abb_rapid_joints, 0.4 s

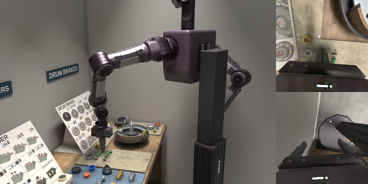R joints -56 1 1 92 0 -36 135, 26 -233 727, 0 -1 -100, -71 71 -1, 110. L joints 67 72 -115 97 -43 -12 50, 334 399 880, -1 0 -100, -88 -48 0, 2. Torso joints 923. Base. Camera -675 1167 1502, 67 -70 -24, -73 -68 -2
T_ROB_R: MoveAbsJ [-56.1,0.6,0.6,91.7,-0.4,-35.5,135.5], vmax, fine, tool0;
T_ROB_R: g_MoveTo 110.0;
T_ROB_L: MoveAbsJ [66.5,71.7,-115.4,96.6,-43.3,-12.2,50.2], vmax, fine, tool0;
T_ROB_L: g_MoveTo 1.6;
Set_torso [922.9];
Set_base [0.0,0.0,0.0];

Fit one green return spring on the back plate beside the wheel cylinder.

T_ROB_R: MoveAbsJ [-56.1,0.7,0.6,91.7,-0.5,-35.6,135.5], vmax, fine, tool0;
T_ROB_L: MoveAbsJ [71.4,74.9,-111.2,106.4,-53.5,-15.1,56.3], vmax, fine, tool0;
T_ROB_L: g_MoveTo 0.2;
Set_base [-0.1,0.0,0.0];
